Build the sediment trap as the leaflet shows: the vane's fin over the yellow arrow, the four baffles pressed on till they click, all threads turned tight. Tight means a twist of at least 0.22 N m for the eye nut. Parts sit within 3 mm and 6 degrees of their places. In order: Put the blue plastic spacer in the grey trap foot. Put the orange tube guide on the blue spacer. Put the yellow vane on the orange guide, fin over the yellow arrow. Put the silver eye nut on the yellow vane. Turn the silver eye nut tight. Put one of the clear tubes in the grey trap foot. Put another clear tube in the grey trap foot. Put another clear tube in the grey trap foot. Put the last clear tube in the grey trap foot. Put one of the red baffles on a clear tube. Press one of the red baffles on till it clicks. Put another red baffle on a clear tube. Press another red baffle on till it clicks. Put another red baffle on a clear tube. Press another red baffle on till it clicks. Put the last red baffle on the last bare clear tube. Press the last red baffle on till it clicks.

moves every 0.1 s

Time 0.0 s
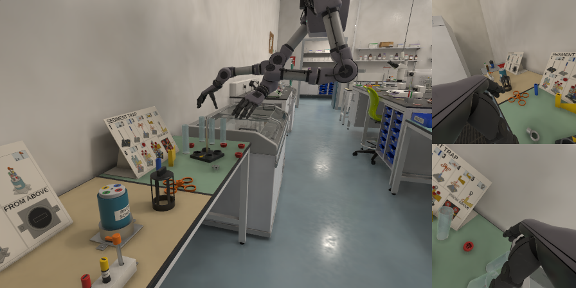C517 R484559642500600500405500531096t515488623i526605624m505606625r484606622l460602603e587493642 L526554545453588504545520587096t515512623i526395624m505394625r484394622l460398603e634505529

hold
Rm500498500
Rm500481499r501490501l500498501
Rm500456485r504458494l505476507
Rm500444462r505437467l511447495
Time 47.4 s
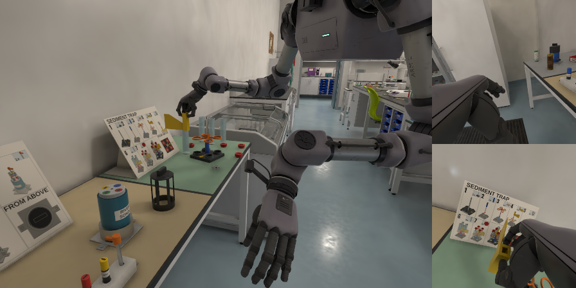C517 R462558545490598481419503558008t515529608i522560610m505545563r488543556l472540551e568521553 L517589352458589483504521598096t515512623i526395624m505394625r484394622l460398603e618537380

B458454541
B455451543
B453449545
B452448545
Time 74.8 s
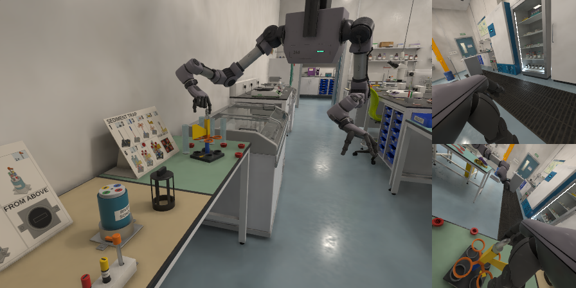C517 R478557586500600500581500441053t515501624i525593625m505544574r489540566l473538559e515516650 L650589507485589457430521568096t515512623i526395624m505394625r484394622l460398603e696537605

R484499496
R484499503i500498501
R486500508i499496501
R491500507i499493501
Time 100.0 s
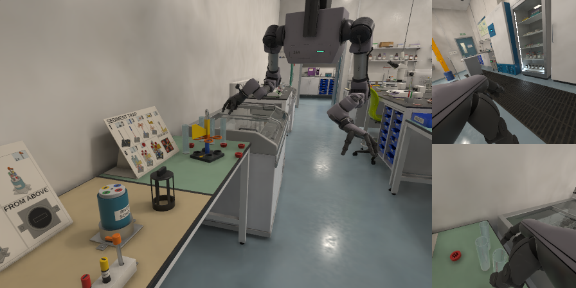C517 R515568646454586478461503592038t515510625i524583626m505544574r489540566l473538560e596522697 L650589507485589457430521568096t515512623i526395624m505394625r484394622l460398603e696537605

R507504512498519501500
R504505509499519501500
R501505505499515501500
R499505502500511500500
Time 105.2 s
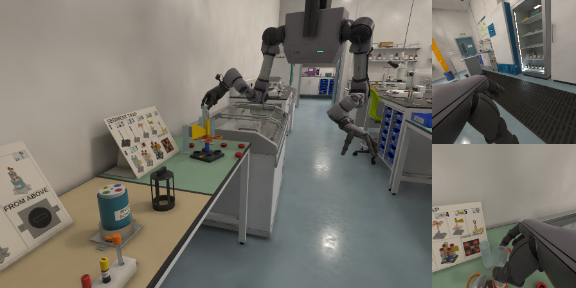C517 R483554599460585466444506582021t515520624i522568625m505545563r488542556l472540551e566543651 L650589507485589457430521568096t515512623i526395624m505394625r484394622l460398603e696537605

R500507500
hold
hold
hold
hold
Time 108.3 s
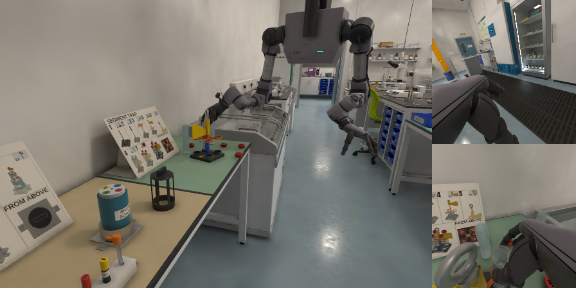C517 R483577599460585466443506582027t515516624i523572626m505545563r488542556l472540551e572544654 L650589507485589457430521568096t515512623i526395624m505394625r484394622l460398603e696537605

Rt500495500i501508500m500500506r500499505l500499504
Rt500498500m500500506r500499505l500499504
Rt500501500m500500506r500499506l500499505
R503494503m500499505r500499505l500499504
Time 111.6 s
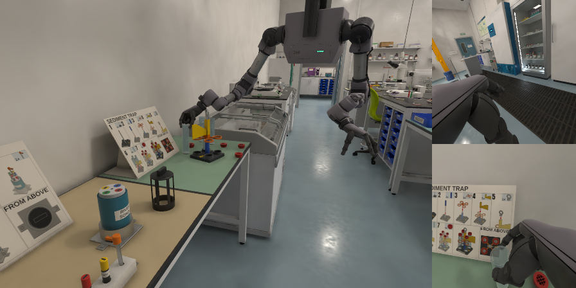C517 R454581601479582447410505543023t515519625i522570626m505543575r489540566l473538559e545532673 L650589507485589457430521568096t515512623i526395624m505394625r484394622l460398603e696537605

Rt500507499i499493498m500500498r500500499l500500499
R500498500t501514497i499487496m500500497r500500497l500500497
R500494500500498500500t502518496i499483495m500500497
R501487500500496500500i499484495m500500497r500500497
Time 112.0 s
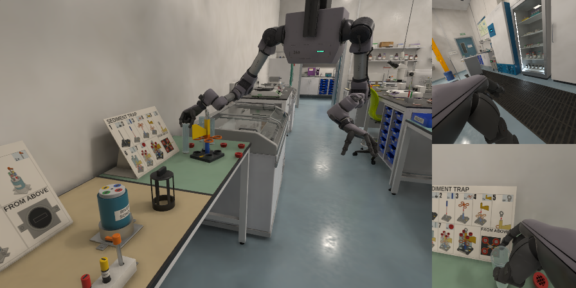C517 R454579601480582447409505542020t514520624i522568625m505543572r489540563l473538557e544531674 L650589507485589457430521568096t515512623i526395624m505394625r484394622l460398603e696537605

R502480500500493500500t503518496i499483495m500500497r500500497l500500498
R503471499500489500500m500500497l500500498
R503464497500485500500m500500497r500500497l500500498
R503458492500482500500m500500497r500501497l500501498
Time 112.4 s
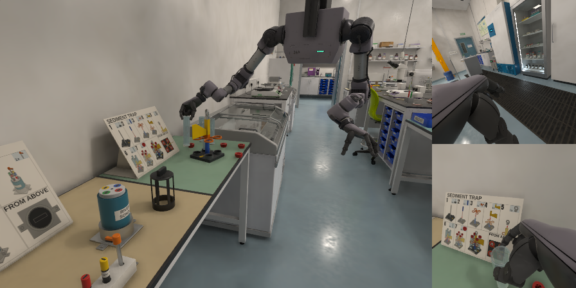C517 R456567600489582444403505526020t514521624i522568625m505543568r489540560l473538555e538522683 L650589507485589457430521568096t515512623i526395624m505394625r484394622l460398603e696537605

R504458487500481500500
R507461481499480500500m500500497r500501497l500501498
R510465477500479499500
R514474476500480499500
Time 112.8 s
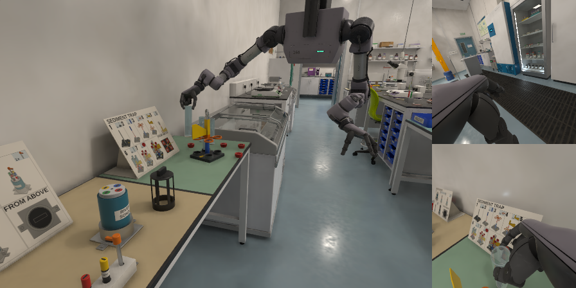C517 R460552592506582444400505497020t514521624i522568625m505543565r488542557l473539552e525504691 L650589507485589457430521568096t515512623i526395624m505394625r484394622l460398603e696537605

R518481476500481500500t504517497m500501498r500501499l500501498
R520492479500482500500
R518499483500484499500
R514504488500487499500
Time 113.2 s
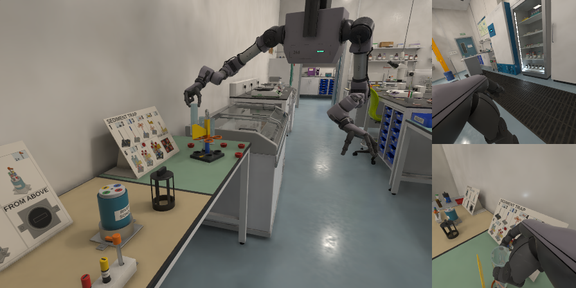C517 R468549583520582447404505473021t514520624i522568625m505544563r488542556l472540551e522502689 L650589507485589457430521568096t515512623i526395624m505394625r484394622l460398603e696537605

R509506492500491500500
R505507496500495500500
R502505498
R500502500500499500500
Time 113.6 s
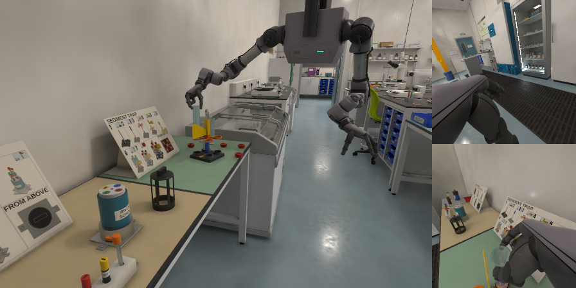C517 R470551582523582448406505467021t514520624i522568625m505544563r488542556l472540551e524506687 L650589507485589457430521568096t515512623i526395624m505394625r484394622l460398603e696537605

hold
hold
hold
R500500500
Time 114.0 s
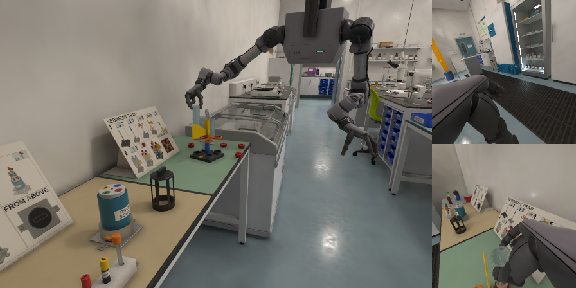C517 R470551582523582448406505466021t514520624i522568625m505544563r488542556l472540551e524506687 L650589507485589457430521568096t515512623i526395624m505394625r484394622l460398603e696537605

R500501501
R501504501
R501506500
R500509500
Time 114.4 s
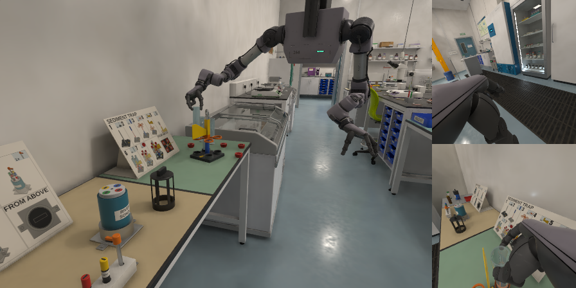C517 R471553582523582448406505466021t515520624i522568625m505544563r488542556l472540551e525508687 L650589507485589457430521568096t515512623i526395624m505394625r484394622l460398603e696537605

R499510500
R500506500
R500502500
hold
hold
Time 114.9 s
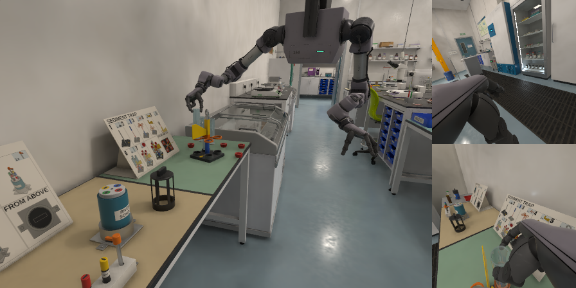C517 R470555582523582448406505466021t515520624i522568625m505544563r488542556l472540551e526511686 L650589507485589457430521568096t515512623i526395624m505394625r484394622l460398603e696537605

R500512499
R500525498
R501534497
R500535498
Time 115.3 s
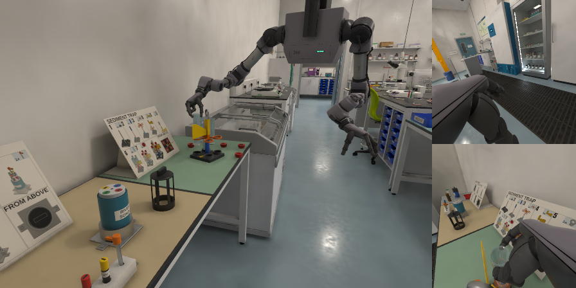C517 R471564582523582448406506466021t515520624i522568625m505544563r488542556l472540551e532519682 L650589507485589457430522568096t515512623i526395624m505394625r484394622l460398603e696537605

R499530499
R500521500
R500514500
R500510501
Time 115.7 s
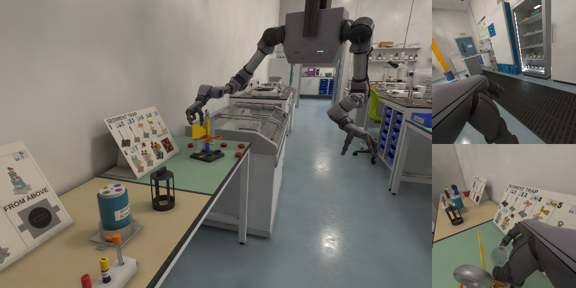C517 R471574581523582448406505466021t515520624i522568625m505544563r488542556l472540551e537525677 L650589507485589457430521568096t515512623i526395624m505394625r484394622l460398603e696537605

R499508501
R499505501
R500502500
R500501500
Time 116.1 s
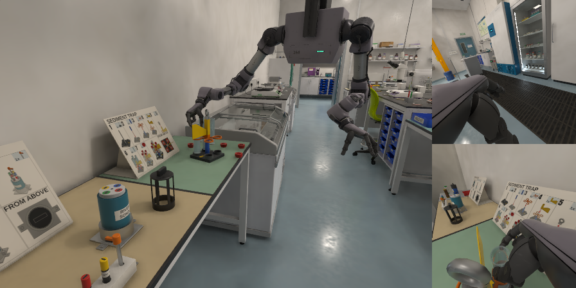C517 R470576582523582448406505466021t515520624i522568625m505544563r488542556l472540551e538526676 L650589507485589457430521568096t515512623i526395624m505394625r484394622l460398603e696537605

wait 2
R500501500t502514498i499487497
Rt501505499i500496499
R500501500t500499500i500501500
hold
R500501500t500499500
Rt500499500i500501500
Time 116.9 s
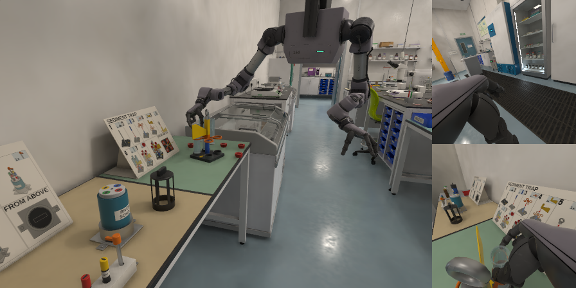C517 R470577582523582448406505466024t515518624i523570626m505544563r488542556l472540551e538526676 L650589507485589457430521568096t515512623i526395624m505394625r484394622l460398603e696537605

Rt500497500i500503500
Rt500494500i501508500m500499503r500499503l500499502
Ri501508500m500500506r500499505l501498505
Rt500498500m500500507r500499506l501498507
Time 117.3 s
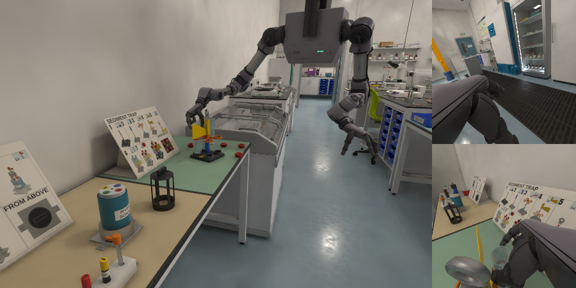C517 R470577582523582448406505466032t515513624i523577626m505544566r488542558l473539553e538527676 L650589507485589457430521568096t515512623i526395624m505394625r484394622l460398603e696537605

Ri500502500m500500506r500499506
R498494504m500500505r500499505l500500504
R495485509m500500504l500500502
R492484515501504499500t500497500i500504500
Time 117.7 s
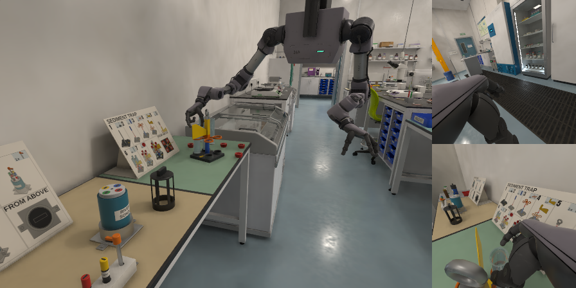C517 R470574583523582448406505466033t515514624i523579626m505544573r489540565l473538559e536524678 L650589506485589457430521568096t515512623i526395624m505394625r484394622l460398603e696537605

R490488517502509498500r500500501
R488496522503513497500i500503500
R485501528503516497500
R483501532503517497500
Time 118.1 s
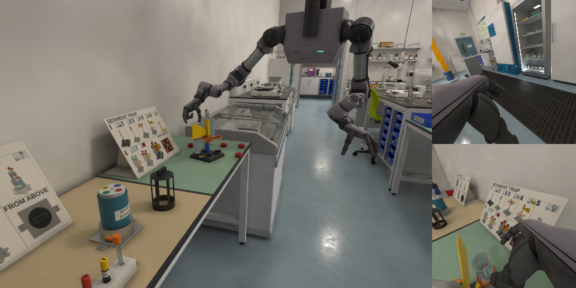C517 R464572593517584448402510484037t515511624i524582626m505544574r489540566l473538559e533517685 L650589506485589457430521568096t515512623i526395624m505394625r484394622l460398603e696537605

R483499533503518497500
R485498529503518497500
R488499522503517497500
R491501516503515497500
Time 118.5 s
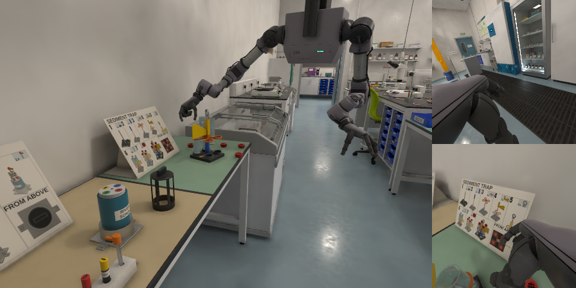C517 R458571605508585448401514509037t515511624i524582626m505544574r489540566l473538559e530510690 L650589507485589457430521568096t515512623i526395624m505394625r484394622l460398603e696537605

R493502513502512498500
R495502509501507499500
hold
hold
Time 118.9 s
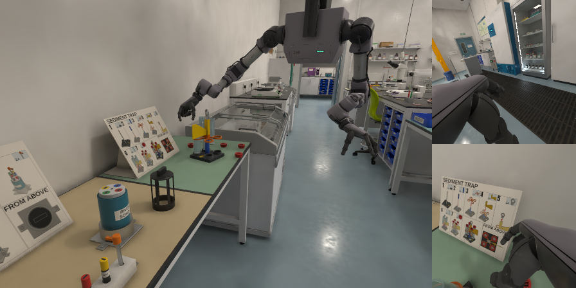C517 R455572608504586449403516521037t515511624i524582626m505544574r489540566l473538559e530510690 L650589507485589457430521568096t515512623i526395624m505394625r484394622l460398603e696537605

hold
hold
B501504496
B505512488
B509523477
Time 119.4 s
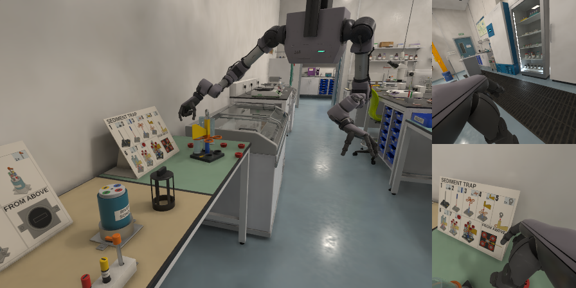C517 R457572610502586449404516523037t515511624i524582626m505544574r489540566l473538559e532510690 L649589504484589457431521569096t515512623i526395624m505394625r484394622l460398603e696537602

B514534466
B517544456
B521552448
B524557442
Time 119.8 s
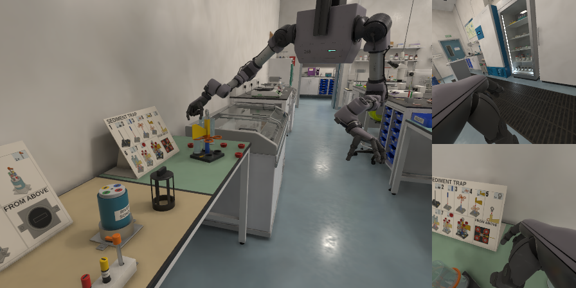C517 R468572616496586449408516535037t515511624i524582626m505544574r489540566l473538559e551510686 L645589485479589459441521578096t515512623i526395624m505394625r484394622l460398603e704537580

B526562437
B527563436
B527562436
B526560439
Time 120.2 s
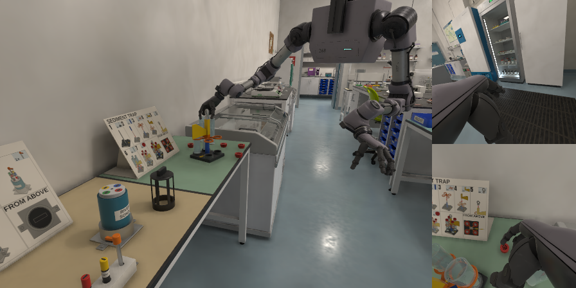C517 R485572621486586450416516551037t515511624i524582626m505544574r489540566l473538559e579509675 L635589460472589464456522587096t515512623i526395624m505394625r484394622l460398603e710537542

B523556443
B520550449
B517541458
B513532467
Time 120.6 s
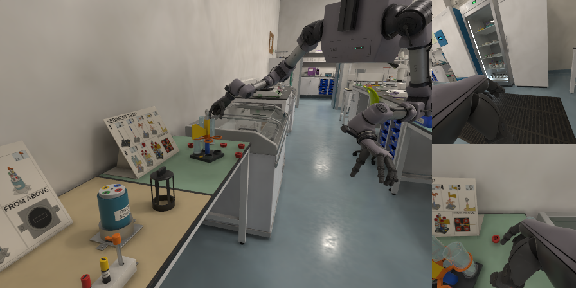C517 R498572623480586453424516563037t515511624i524582626m505544574r489540566l473538559e600510663 L624589443467589468469522592096t515512623i526395624m505394625r484394622l460398603e710537512

B508521478
B504509490
hold
hold
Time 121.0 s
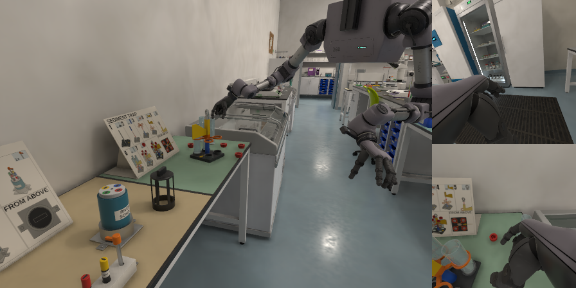C517 R500572624478586454426516565037t515511624i524582626m505544574r489540566l473538559e605510659 L621589440466589469471521593096t515512623i526395624m505394625r484394622l460398603e709537504

hold
hold
hold
hold
R499498507500505501500
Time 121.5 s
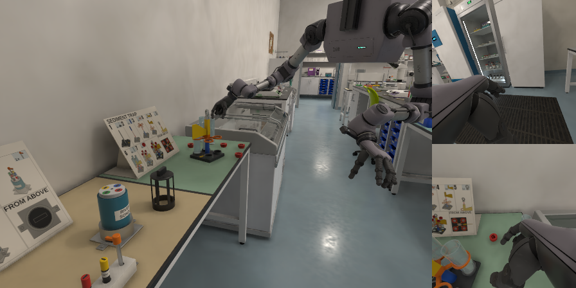C517 R500572624478586454426516565037t515511624i524582626m505544574r489540566l473538559e605510659 L621589440466589469471521593096t515512623i526395624m505394625r484394622l460398603e709537504

R498496515500511502500
R497495521501515503500
R497496524501517504500
R499498530501517505500
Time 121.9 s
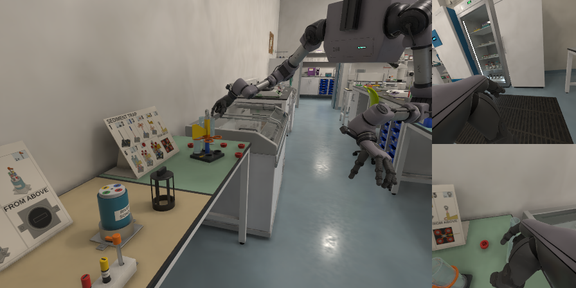C517 R499570632466585460439513578037t515511624i524582626m505544574r489540566l473538559e606508661 L621589440466589469471521593096t515512623i526395624m505394625r484394622l460398603e709537504

R502498535501517505500
R504497539502517505500
R503498536502516505500
R500502525501513504500
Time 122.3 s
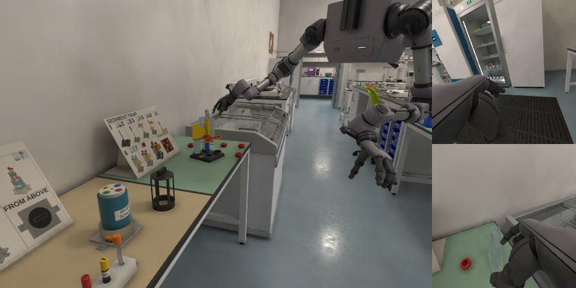C517 R499569647452583471458507590037t515511624i524582626m505544574r489540566l473538559e606502665 L621589440466589469471521593096t515512623i526395624m505394625r484394622l460398603e709537504

R498505513501509503500
R497505504501505502500
hold
R499501500500501500500
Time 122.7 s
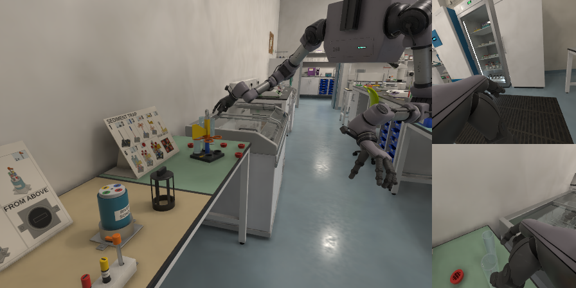C517 R498571651447582476466505594037t515511624i524582626m505544574r489540566l473538559e607507662 L621589440466589469471521593096t515512623i526395624m505394625r484394622l460398603e709537504

hold
hold
hold
R496508498
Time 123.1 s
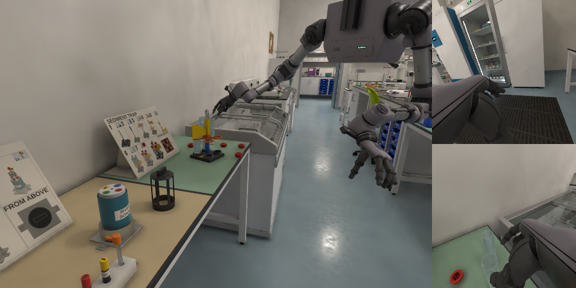C517 R498571651447582477466505594037t515511624i524582626m505544574r489540566l473538559e607507662 L621589440466589469471521593096t515512623i526395624m505394625r484394622l460398603e709537504

R491516496500501501500t500502500i500498500
R488522493t500505500i500495500
R487521492t500505500
R489517494t500504500i500495500
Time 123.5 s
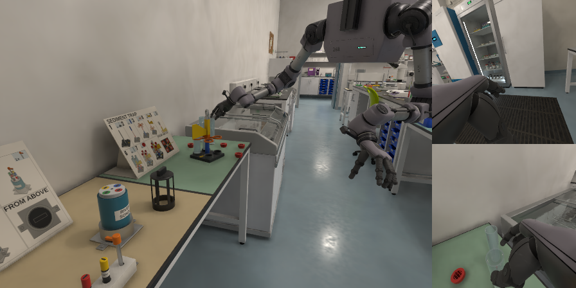C517 R494578649447581477467505594032t515514624i523579626m505544574r489540566l473538559e606519651 L621589440466589469471522593096t515512623i526395624m505394625r484394622l460398603e709537504

R493512496500500500500t500503500i500495500
R497505498t500503500i500495500
R499501500t500503500i500495500
Rt500504500i500495500
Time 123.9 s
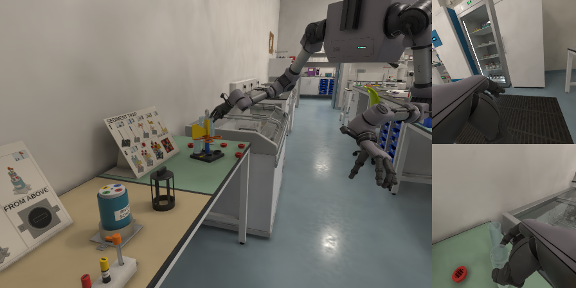C517 R492581647447581477467505594026t515518624i523573626m505544574r489540566l473538559e605523646 L621589440466589469471521593096t515512623i526395624m505394625r484394622l460398603e709537504

Rt500504500i500495500
Rt500504500i500494500
Rt500504499i500495499
Rt500510498i499490497m500500498r500500498l500500498
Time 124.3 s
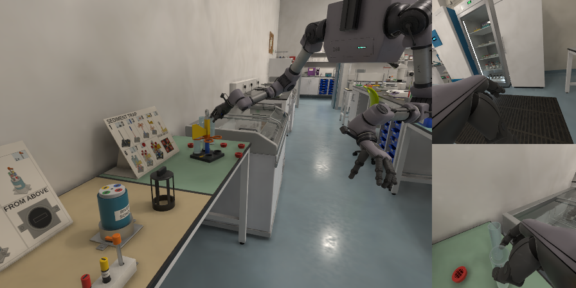C517 R492581647447581477467505594022t515519625i523570626m505544574r489540566l473538559e605523647 L621589440466589469471521593096t515512623i526395624m505394625r484394622l460398603e709537504

R500498499t502517496i499484495m500500497r500500497
R500495498t502518496i499484495m500500497l500500497
R501490493t503518496i499483495m500500497r500500497
R502485487500501500500m500500497r500500497l500500498
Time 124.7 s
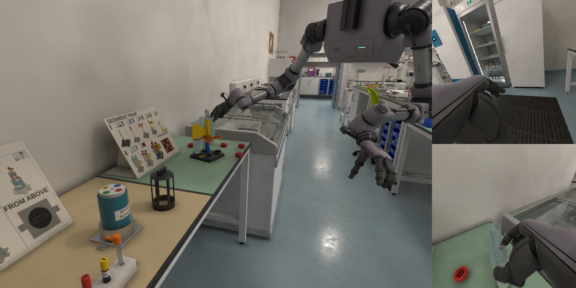C517 R492579646447581477467505594020t514521624i522569625m505544571r489540563l473538556e605522647 L621589440466589469471521593096t515512623i526395624m505394625r484394622l460398603e709537504

R503480478500502500500m500500497l500500498
R504476469500502500500m500500497r500500497l500500498
R506474461500502500500
R507473456500503500500m500500497r500501497l500501498
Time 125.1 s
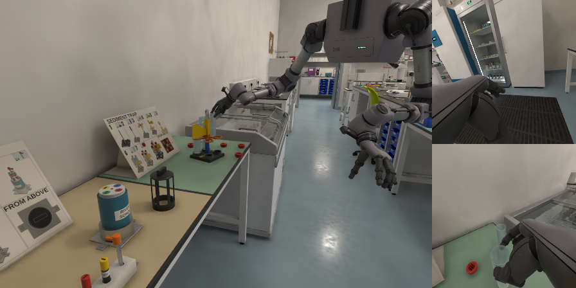C517 R494570634446581479470505595020t514521624i522569625m505544567r489540559l473538554e606524645 L621589440466589469471521593096t515512623i526395624m505394625r484394622l460398603e709537504

R507472454499504500500
R508472454499504500500t504517497m500500497r500501498l500501498
R508471453500505500500
R508471453500506500500
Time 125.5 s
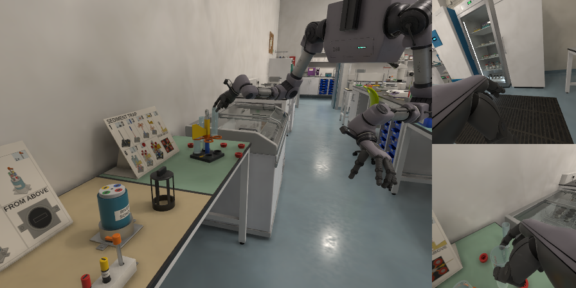C517 R498558616445581482476506597021t514521624i522569625m505544564r488542557l473539552e605534630 L621589440466589469471522593096t515512623i526395624m505394625r484394622l460398603e709537504

R507473451499507500500t504518496m500501499r500501499l500501499
R506479453499507499500
R504487455500507499500
R502494459500506500500
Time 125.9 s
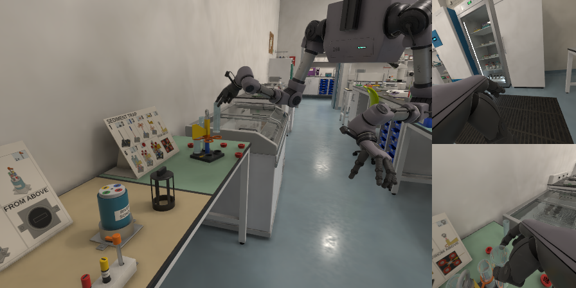C517 R500549597443581487486507599021t515521624i522569625m505545563r488543556l472540551e602541603 L621589440466589469471522593096t515512623i526395624m505394625r484394622l460398603e709537504

R501501468500505500500
R501505480500504500500
R500506489
R500505495
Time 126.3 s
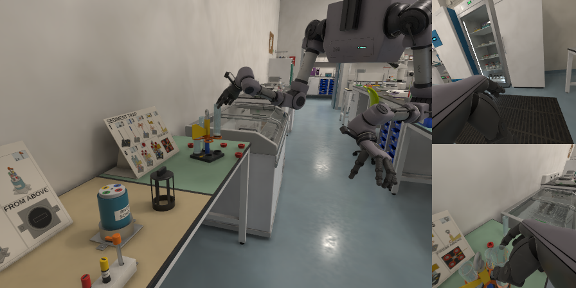C517 R500550587443581490492507599021t515521624i522569625m505545563r488543556l472540551e602542589 L621589440466589469471521593096t515512623i526395624m505394625r484394622l460398603e709537504

hold
R500501500
hold
hold
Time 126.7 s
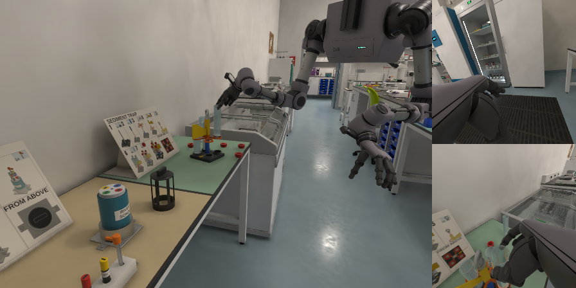C517 R500551587443581490492507599021t515521624i522569625m505545563r488543556l472540551e602542588 L621589440466589469471521593096t515512623i526395624m505394625r484394622l460398603e709537504

R501501500
R501502500
R501504500
R500507500
